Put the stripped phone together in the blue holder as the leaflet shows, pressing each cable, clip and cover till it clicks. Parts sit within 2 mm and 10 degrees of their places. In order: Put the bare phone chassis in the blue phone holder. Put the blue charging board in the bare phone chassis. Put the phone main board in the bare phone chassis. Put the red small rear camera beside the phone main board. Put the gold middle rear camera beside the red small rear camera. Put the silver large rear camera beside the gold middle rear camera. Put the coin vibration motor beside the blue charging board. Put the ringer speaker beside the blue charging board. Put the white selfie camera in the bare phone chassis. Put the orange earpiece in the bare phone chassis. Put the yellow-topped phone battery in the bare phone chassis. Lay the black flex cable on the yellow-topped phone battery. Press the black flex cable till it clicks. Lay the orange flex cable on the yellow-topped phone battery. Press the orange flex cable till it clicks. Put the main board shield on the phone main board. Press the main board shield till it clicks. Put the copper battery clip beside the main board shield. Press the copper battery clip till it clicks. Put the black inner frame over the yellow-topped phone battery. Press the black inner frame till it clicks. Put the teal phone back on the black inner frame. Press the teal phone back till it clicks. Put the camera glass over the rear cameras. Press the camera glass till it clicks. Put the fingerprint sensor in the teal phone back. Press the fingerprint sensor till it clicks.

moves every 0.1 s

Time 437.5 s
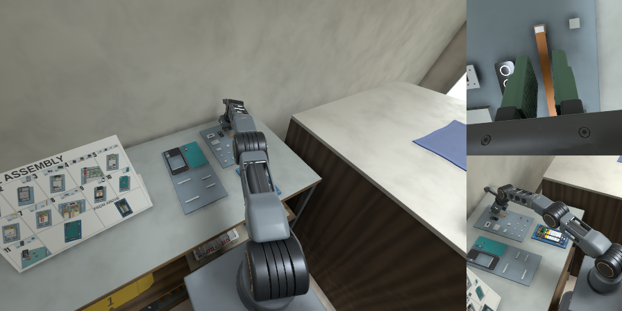C546 R494665457478589539588501548018e515601355 E471547

hold
hold
R500502499
R500504499
R500504499
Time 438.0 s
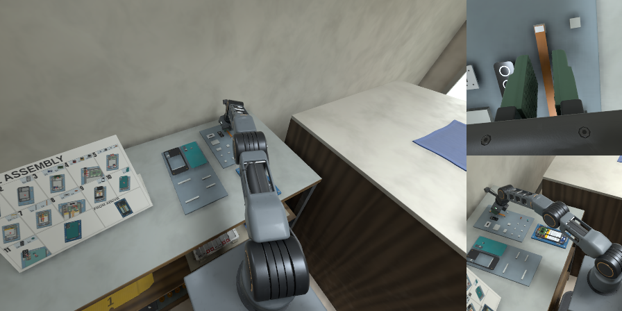C546 R494666457478589539588501548018e515601355 E471547

R500503500
hold
hold
hold
R501501500
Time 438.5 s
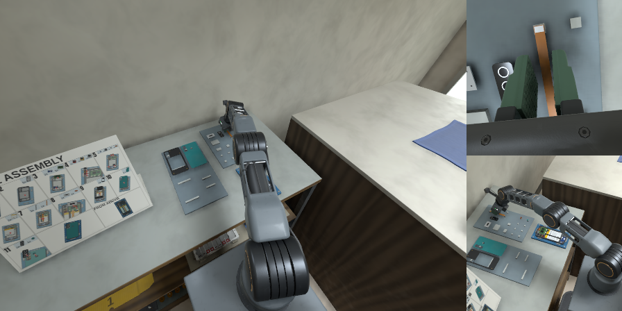C546 R494667457478589539588501548018e515601355 E471547

hold
hold
R500500500501500499500
hold
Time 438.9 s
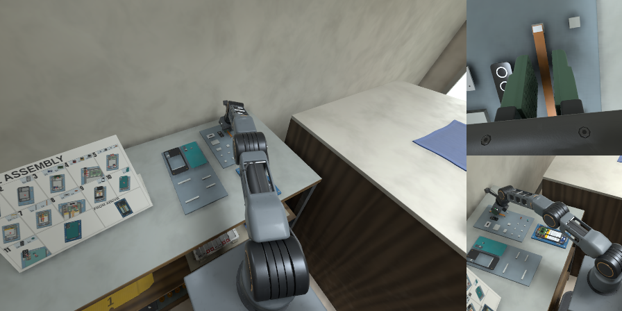C546 R494667457478589539588500548018e515601355 E471547

R500499500500500500500
hold
R500500500
R500500500500500500490
hold
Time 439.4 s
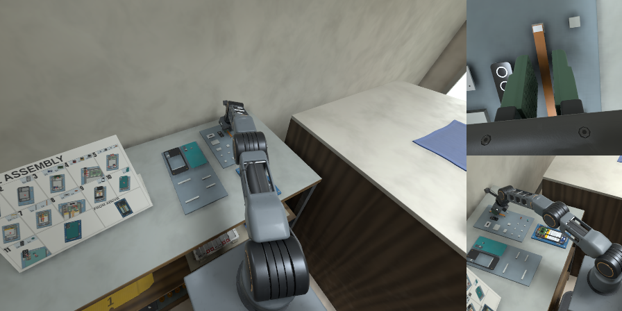C546 R494667457478589539588500548018e515601355 E471547

R500500500
hold
hold
hold
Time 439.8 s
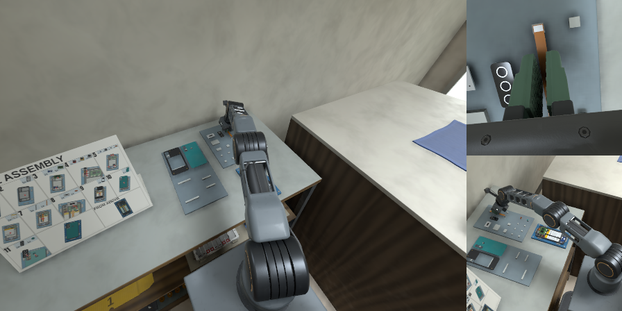C546 R494667457478589539588500548008e515601355 E471547

R500499499500500500497
R501493497
R503487492
R509483480
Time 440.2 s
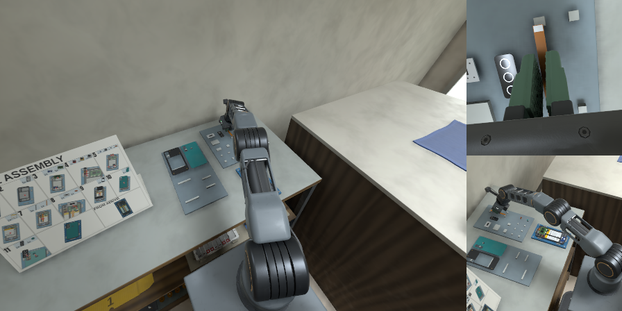C546 R495663454478589540588500548008e515596354 E471547

R515482467
R519484458
R521490453
R522495451
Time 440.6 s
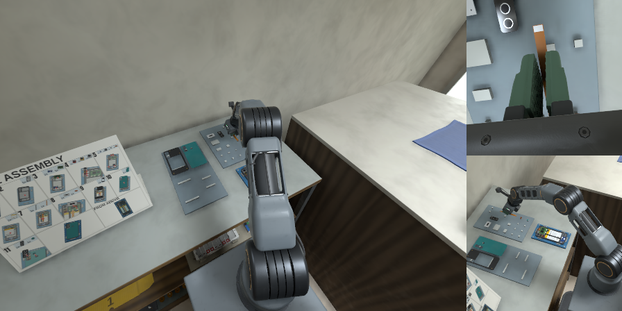C546 R503658437479589540588500548008e518572344 E471547

R522496451
R522498450
R522499451
R522501451
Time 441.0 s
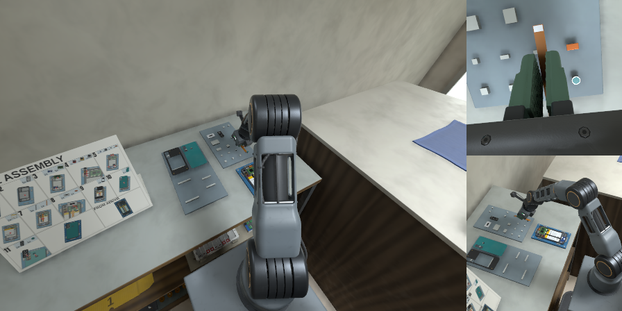C546 R512656416479589540588499548008e523557333 E471547

R522502451
R522503450
R522503451
R522504452
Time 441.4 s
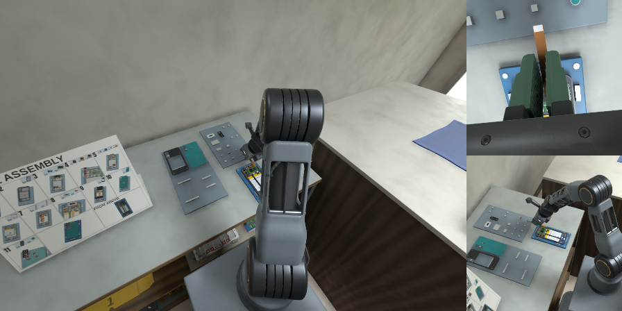C546 R521657395479589540588499548008e527548321 E471547

R521506453
R519507457
R517509464
R513511473
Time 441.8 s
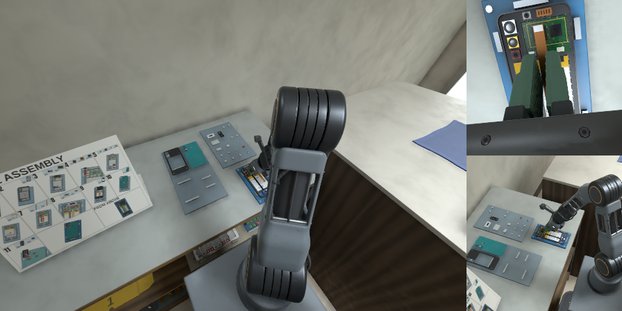C546 R529660378479589540588500548008e530544313 E471547

R509513481
R505512489
R502510496
R500506499
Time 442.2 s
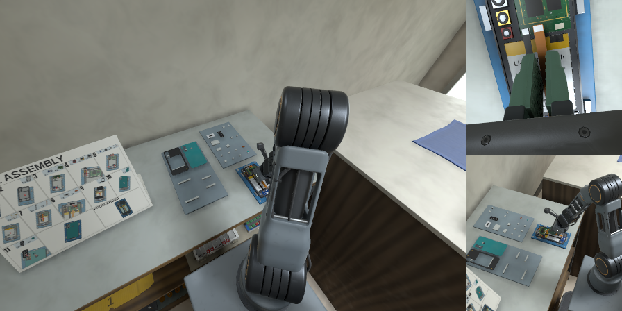C546 R530664374479589539588500548008e532545314 E471547

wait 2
R500500500
hold
R500501500
R500502500
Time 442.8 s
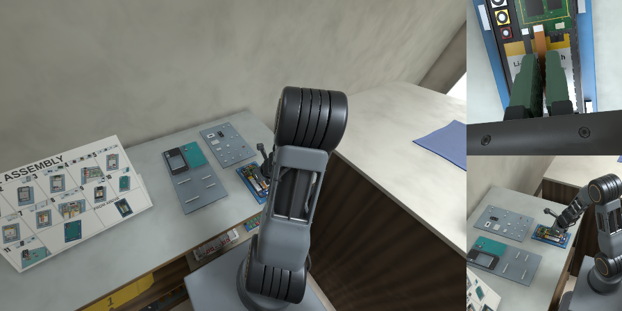C546 R530665374479590539588500548008e532545315 E471547

R500503500
R500503500500500500504
hold
hold
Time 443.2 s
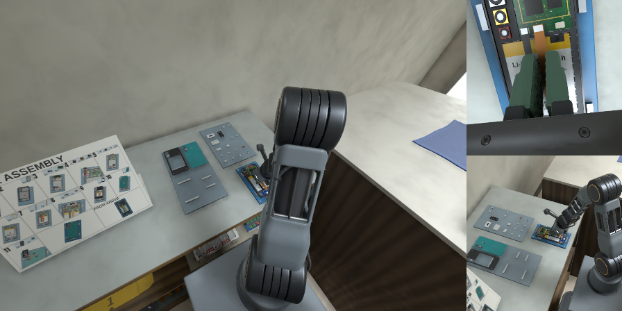C546 R530666374479590539588500548008e532545316 E471547

hold
hold
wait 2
R500498499
R500496499
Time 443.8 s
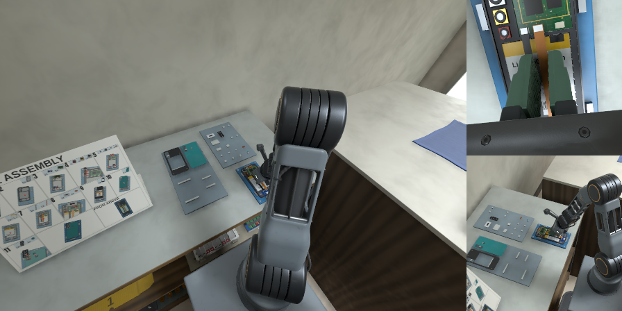C546 R530665374479590539588500548012e532545315 E471547

R500497501496500498500
R500500503491500496488
R500502504489500494500
R500502503489500494500
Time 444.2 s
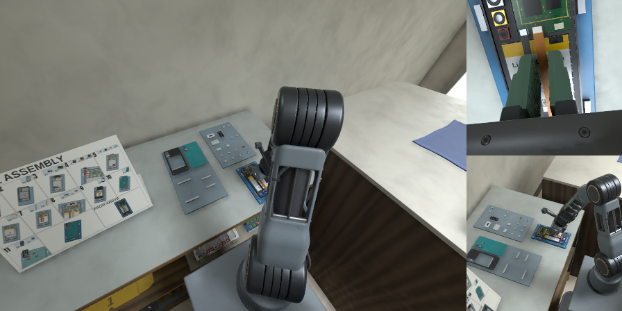C546 R530665375483594530588500548012e531545316 E471547

R501501502492500496500
hold
R501500500499500499500
hold
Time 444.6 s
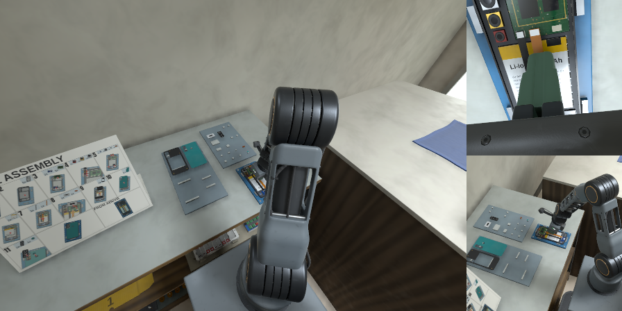C546 R530665375487596523588500548000e530546317 E471547

hold
hold
R499503499
R499507500
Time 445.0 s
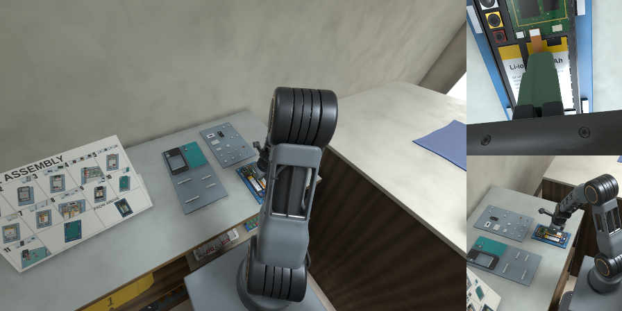C546 R530666375487596523588500548000e530546317 E471547

R499512501
R500515501
R499515502
R499514502
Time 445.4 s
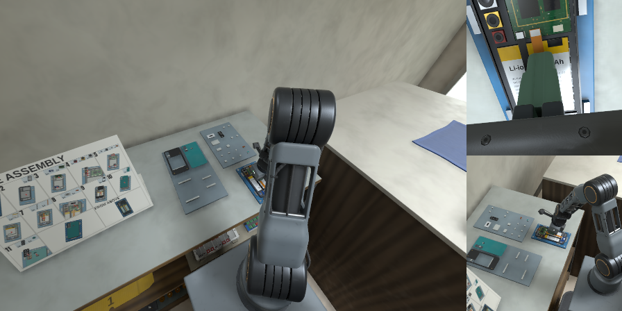C546 R531667376487596523588500548000e530547320 E471547

R500508501
R500501500500500501518
R500497500
R500495500501500500500
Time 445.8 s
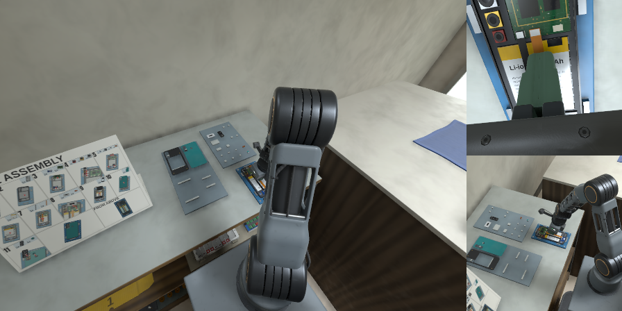C546 R530666375487596523588501548003e530546318 E471547

hold
hold
hold
R500499500
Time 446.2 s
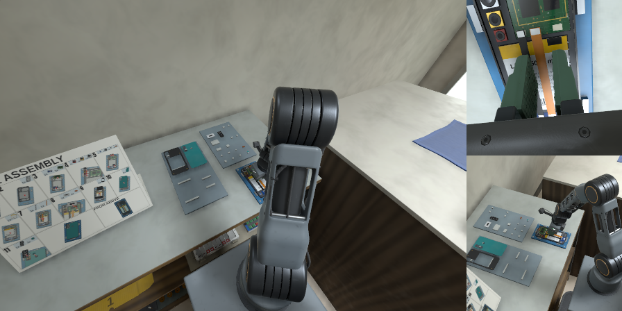C546 R530665375487596523588500548018e530546317 E471547

hold
hold
hold
R497495504500500500531
R492490510
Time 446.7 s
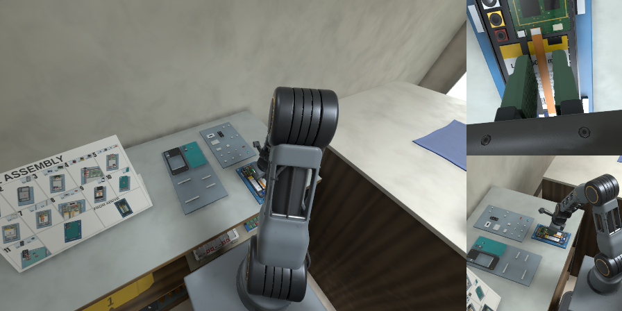C546 R530664376487596523588500548018e530546316 E471547

R482488522
R473489532501500501500
R468492539
R466494541
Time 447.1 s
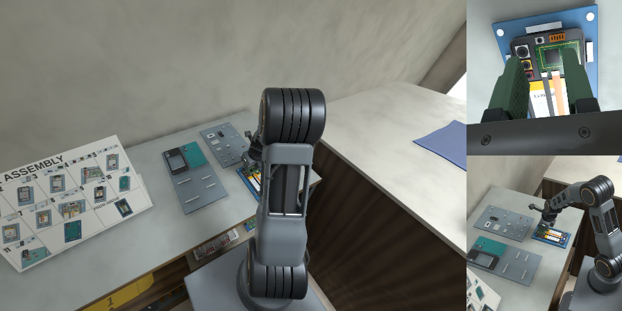C546 R520660388486596524588500548039e525547320 E471547

R466496542501500500500
R466497542502500501500
R466499542
R465500543502500501500
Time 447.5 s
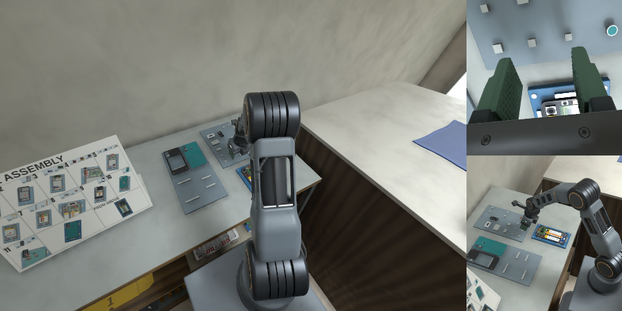C546 R506659406486596525588500548049e519555329 E471547

R465501543
R465501542502500501500
R466502542
R466502543502500501500
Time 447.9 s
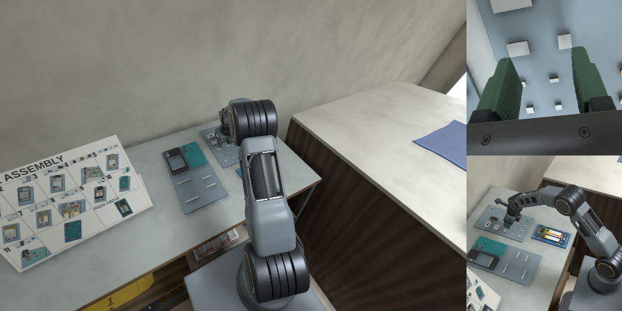C546 R491659423485595527588500548049e512566339 E471547

R466504543
R467505541
R470506537501500501500
R475508532
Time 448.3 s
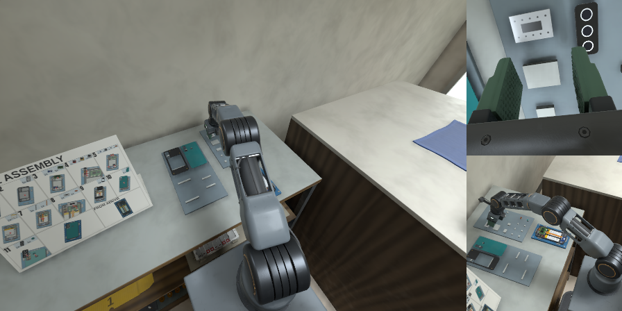C546 R478661440485595528588500548049e505585349 E471547

R481511525502500501500
R487513518
R493511510
R497509504
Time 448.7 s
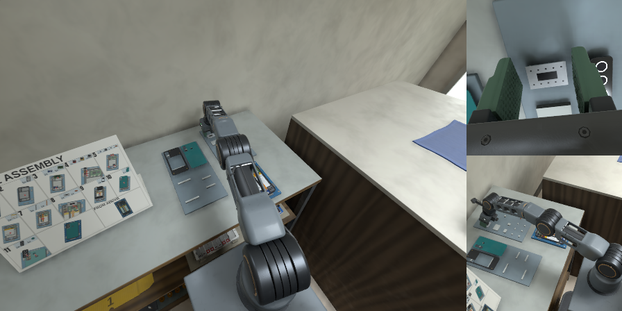C546 R472666448484594529588500548049e502604353 E471547

R499505501
R500502500
hold
hold
hold
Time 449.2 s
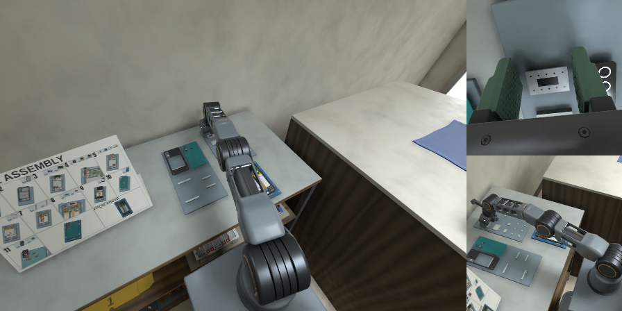C546 R471668448484594530588500548049e502605353 E471547

R501499501
hold
hold
hold
R499501500500499501500
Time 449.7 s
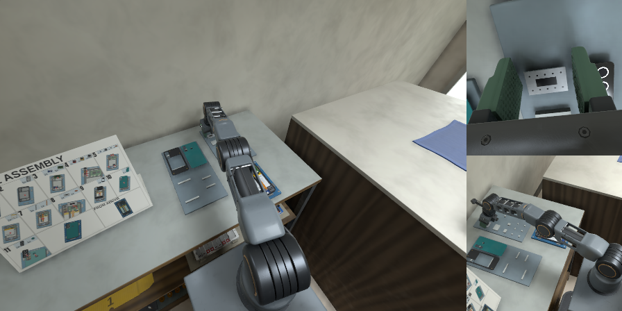C546 R472667448484594530588500548049e502606353 E471547

hold
hold
R499500500499500500500
hold
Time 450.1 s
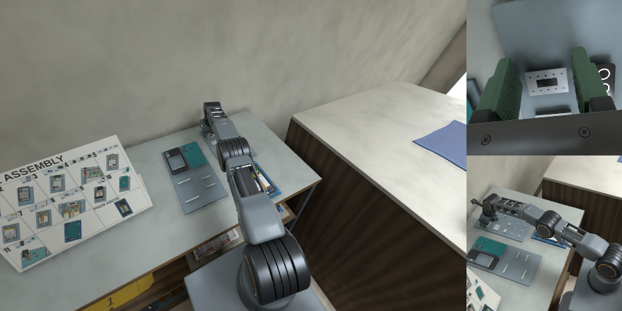C546 R471667449483594529587501549049e503607353 E471547

hold
hold
R501499500501500500500
R501499499
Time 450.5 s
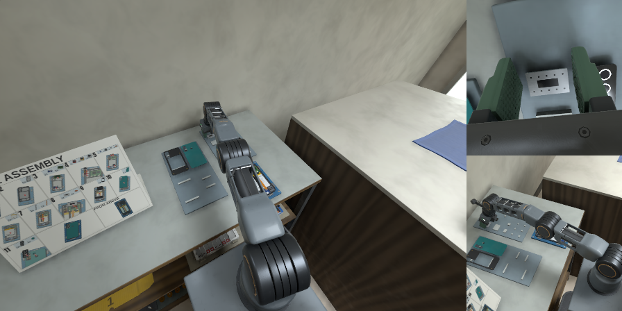C546 R471668448483594529587501549049e503607353 E471547

R501499499
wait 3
R500500500500500500488
hold
hold
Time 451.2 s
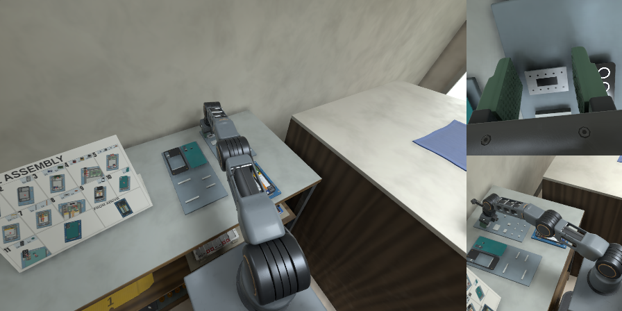C546 R471667448483594529587501549049e503605353 E471547

hold
hold
hold
R500498500
R502493498500501500497
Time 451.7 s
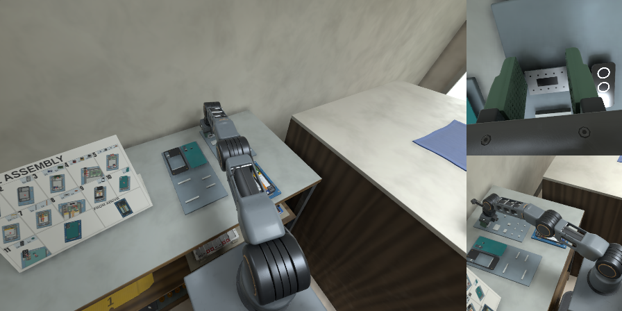C546 R471667448483594529587501549039e503605353 E471547

R505487494
R513483486500500500500
R521482478
R528485470
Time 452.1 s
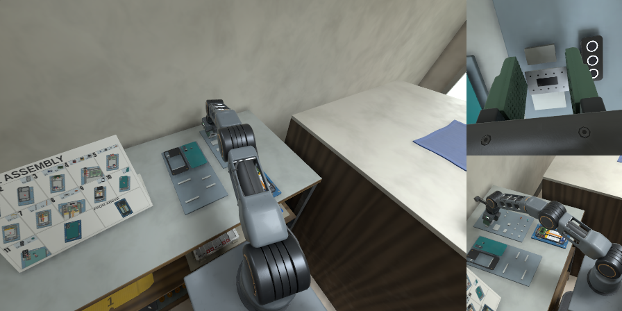C546 R476661443483594530588501548039e505588350 E471547

R532489464500500499500
R534493460
R536496459
R536499459
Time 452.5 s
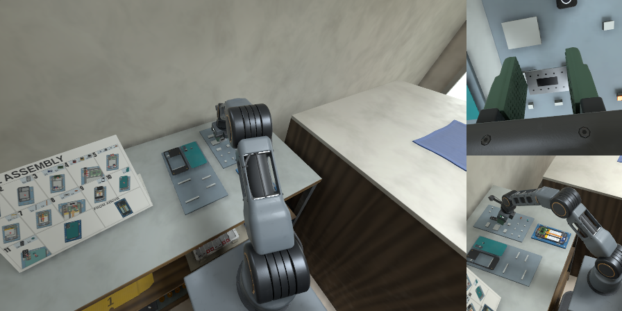C546 R490657427484594531588500548039e512567340 E471547

R536501460
R536502460
R537503460499500499500
R536504460
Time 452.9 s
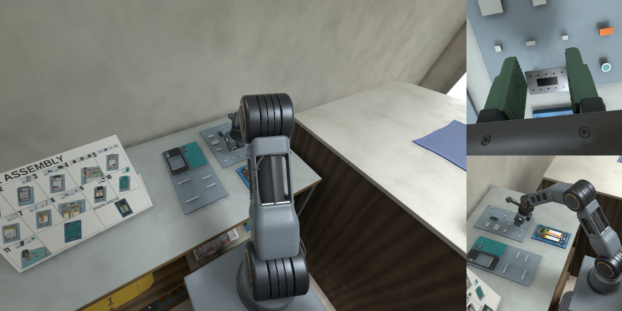C546 R505657411484594531588499548039e519555330 E471547

R535505461
R532507464
R528508469
R522511475500500499500
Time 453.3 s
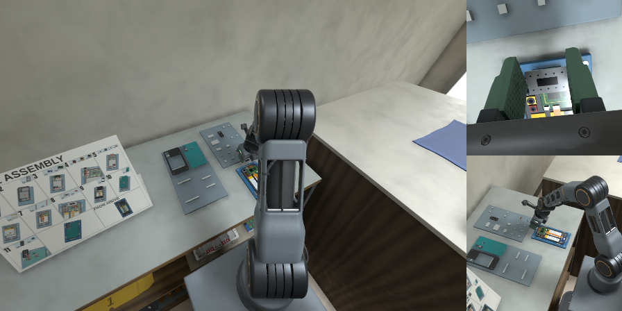C546 R519659396484594530588499548039e525549323 E471547

R516513482
R510513489
R505511496
R501507499
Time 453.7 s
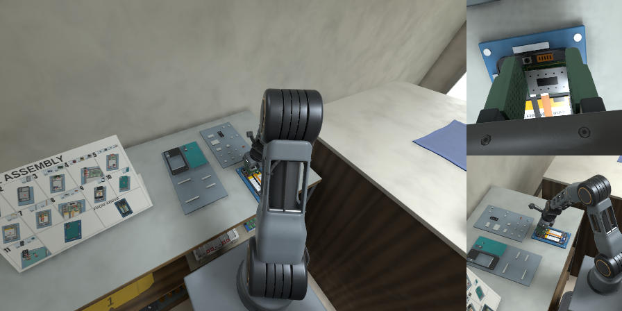C546 R524664390485594531588498548039e527550323 E471547

hold
hold
hold
R500501500
R500502500
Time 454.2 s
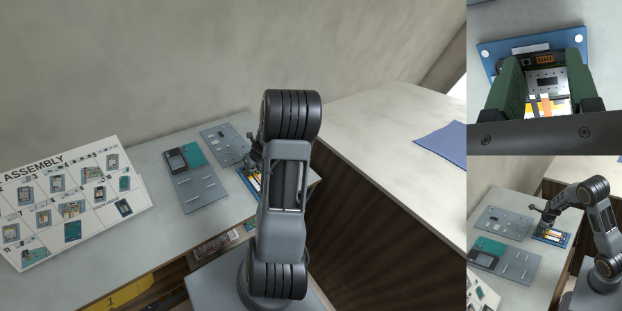C546 R523665390485594530588498548039e527550324 E471547

R500503500
R500503501500499500504
hold
R500500500
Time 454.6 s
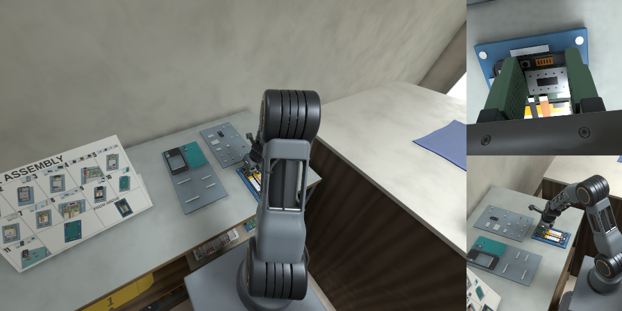C546 R523666390485594530587498549039e527551324 E471547

R500497499
R500495500499500500500
R499497501496501499500
R499500503493501498500
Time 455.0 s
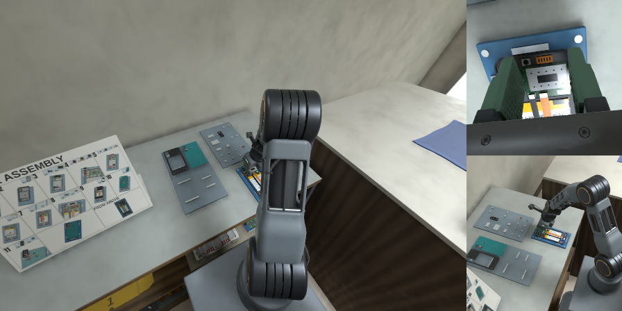C546 R523665391485595528588499548043e527550324 E471547

hold
R501501501498500499500
hold
R500500500499500500483
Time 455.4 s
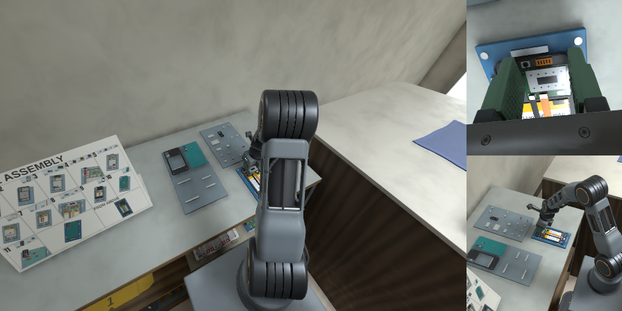C546 R523665391487596524588500548043e527551325 E471547

hold
R500501500
hold
hold
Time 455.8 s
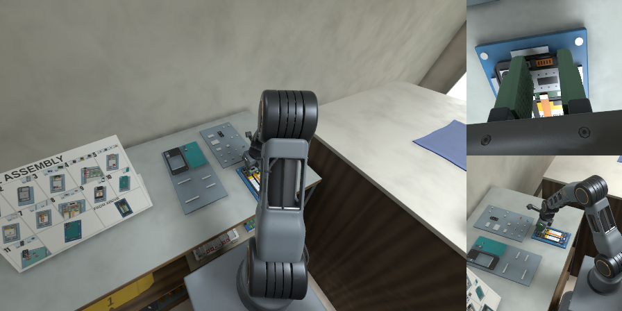C546 R523666391487596523588500548026e527551325 E471547

hold
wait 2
R500503500
R499507500
R499513501
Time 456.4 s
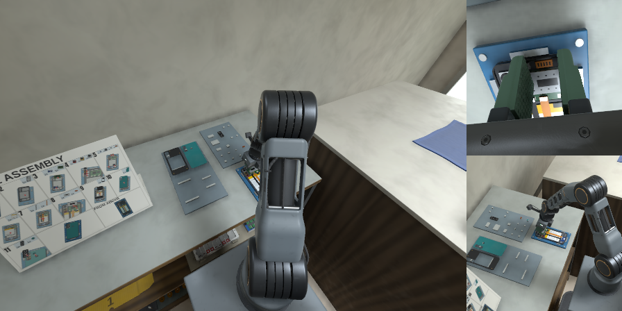C546 R523667391487596523588500548026e527552326 E471547

R499518502
R499519502500500500500
R499517502
R499509501
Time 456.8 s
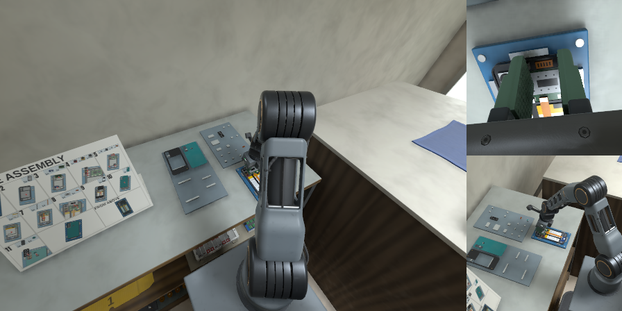C546 R523667392488596523588500548026e527552328 E471547

R499502500
R499498500
R500495500
R500495500
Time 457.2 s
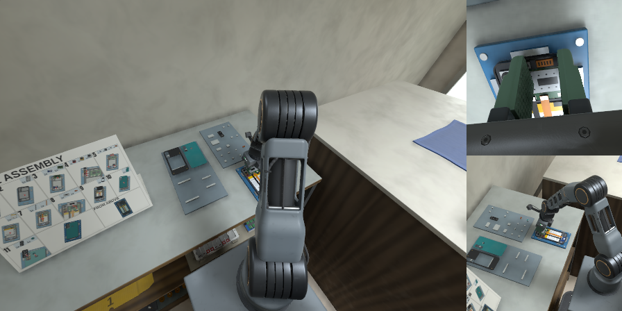C546 R523666391487596523588500548026e527552326 E471547

hold
hold
hold
R499494503500500500497
R498488507
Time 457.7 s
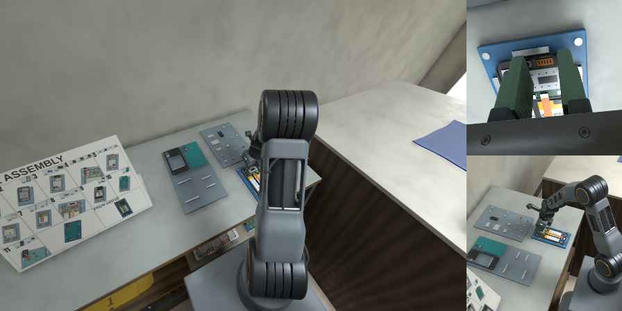C546 R523664392487596523588500548026e527551325 E471547

R496485520499500500500
R493487532498500499500
R490492542498500499500
R489496546498500499500
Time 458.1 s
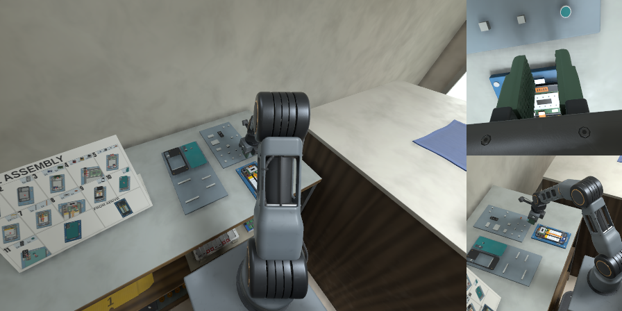C546 R520659406488597521588500548023e525554329 E471547

R490501546498500499500
R490505544498500499500
R491508538499500499500
R493510531500500499500
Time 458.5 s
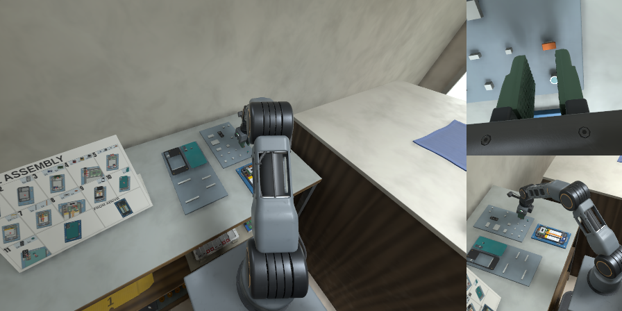C546 R516662423490598518588500548023e523566340 E471547

R495513521500500499500
R497515513
R498512506500500500500
R499508502
